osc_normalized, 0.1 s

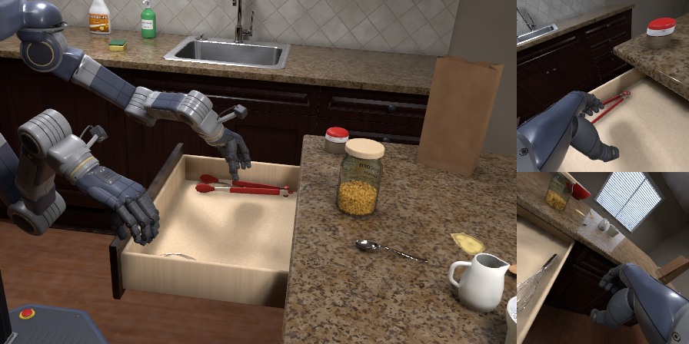R 495 -306 195, 25 -6 -97, 94 -21 26, 46, tips 15 17 125, 21 77 126, 4 78 125, -12 77 121, -28 80 109. L 621 168 114, 36 -11 -93, -17 -98 5, 78, tips 15 0 124, 21 -93 125, 4 -93 125, -13 -93 121, -27 -91 108. Camera 782 -1088 723, -8 90 -44, 99 12 6

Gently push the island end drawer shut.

[0.000, 0.000, 0.000, 0.000, 0.000, 0.000, 0.04, 0.000, 0.000, 0.000, 0.000, 0.000, 0.000, 0.000, 0.000, 0.000, 0.000, 0.000, 0.000, 0.000, 0.000, 0.000, -0.005, 0.002, 0.014, -0.006, -0.005, -0.014, -0.62, 0.000, 0.000, 0.000, 0.000, 0.000, 0.000, 0.000, 0.000, 0.000, 0.000, 0.000, 0.000, 0.000, 0.000, 0.000]
